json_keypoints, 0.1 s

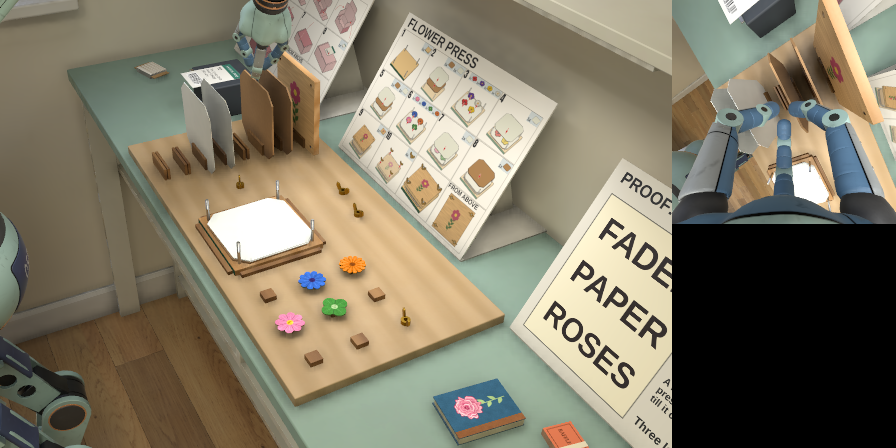R 530 210 1006, -6 39 -92, 61 -71 -35, 14, tips 0 -15 146, 13 7 147, -13 8 146. Base. Camera 161 -1090 1632, 31 75 -59, 93 -36 3
{"arm": {"points": [537.2, 162.6, 1116.4, 519.4, 222.0, 1012.3, 540.2, 197.7, 1000.4], "thumb": [0.0, -14.7, 146.3], "index": [12.8, 7.5, 146.7], "middle": [-13.4, 8.0, 146.2]}, "base": [0.0, 0.0, 0.000]}

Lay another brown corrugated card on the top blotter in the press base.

{"arm": {"points": [537.3, 162.0, 1112.9, 519.5, 221.4, 1008.7, 540.2, 197.2, 996.9], "thumb": [0.0, -14.8, 146.3], "index": [12.8, 7.4, 146.7], "middle": [-13.3, 8.0, 146.2]}, "base": [-0.2, -0.1, 0.000]}
